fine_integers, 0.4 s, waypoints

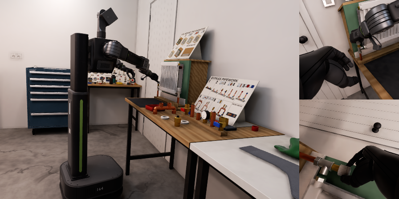R 672 123 946, 62 -55 -57, 66 75 0, 10, tips 13 23 104, 14 55 105, 6 37 53, -9 36 47, -18 35 43. L 461 288 978, 10 -53 -84, -95 20 -24, 24, tips 13 -21 105, 18 -57 105, 3 -57 105, -11 -57 102, -23 -59 91. Base. Camera -428 -1483 1078, 53 83 -16, 85 -52 7
67219,12275,94570,7799,20608,-4109,1014,1290,2348,10424,1410,5496,10501,577,3748,5277,-854,3591,4698,-1840,3548,4294,46116,28834,97786,16816,-22276,7354,2395,1315,-2064,10504,1787,-5709,10499,335,-5729,10525,-1057,-5749,10214,-2310,-5930,9144,0,0,0

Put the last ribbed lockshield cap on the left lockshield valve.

67262,12211,93900,7787,20599,-4104,0,1446,4040,9923,1572,3915,9982,577,3751,5270,-884,3520,4763,-1793,3503,4303,46111,28829,97789,16820,-22284,7345,2438,1308,-2077,10503,1730,-5709,10497,334,-5725,10528,-1059,-5725,10211,-2270,-5933,9126,6,-10,-3
